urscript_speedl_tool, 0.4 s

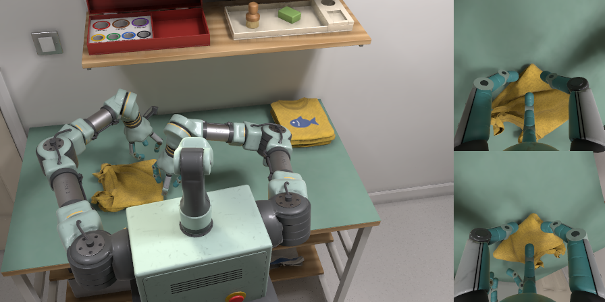R -181 1119 981, -24 97 -4, -88 -23 -41, 44, tips 0 -30 146, 26 15 146, -26 15 146. L -262 1120 1145, 18 97 16, 98 -15 -15, 43, tips 0 30 147, 26 -15 147, -26 -15 147. Base. Camera 1993, 1 70 71, 100 -1 0

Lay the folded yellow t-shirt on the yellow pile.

speedl(in_tool([-0.003, 0.023, 0.056, 0.17, 0.06, 0.00]), a=5) # right
rq_move(183) # right
set_thumb([0.000, -0.004, 0.002]) # right
set_index([0.004, 0.004, 0.003]) # right
set_middle([-0.007, 0.003, 0.003]) # right
speedl(in_tool([-0.009, -0.001, 0.047, 0.08, -0.13, 0.14]), a=5) # left
rq_move(218) # left
set_thumb([0.000, -0.013, -0.005]) # left
set_index([-0.015, 0.009, -0.008]) # left
set_middle([0.014, 0.009, -0.006]) # left
set_base([0.000, 0.000, 0.000])
